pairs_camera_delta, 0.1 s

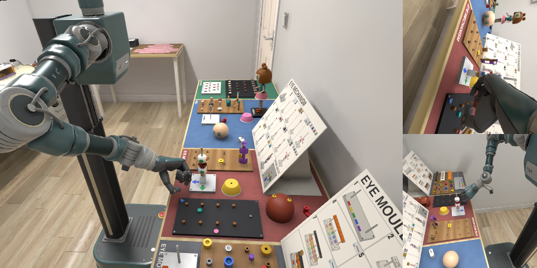R -53 179 806, 55 83 -6, 62 -37 69, 11, tips 17 28 107, 18 66 108, 7 43 74, -10 40 66, -21 39 59. Base. Camera 615, -4 -85 -52

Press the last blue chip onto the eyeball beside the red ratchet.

position x=-2 y=+2 z=+1 rotation rx=+6.1 ry=-2.0 rz=+8.0 grip=-1 thumb thumb_x=+0 thumb_y=+0 thumb_z=+0 index index_x=+0 index_y=+0 index_z=+0 middle middle_x=+0 middle_y=+0 middle_z=+0 ring ring_x=+0 ring_y=+0 ring_z=+0 little little_x=+0 little_y=+1 little_z=+0 | base forward=+0 left=+0 turn_left=+0.0
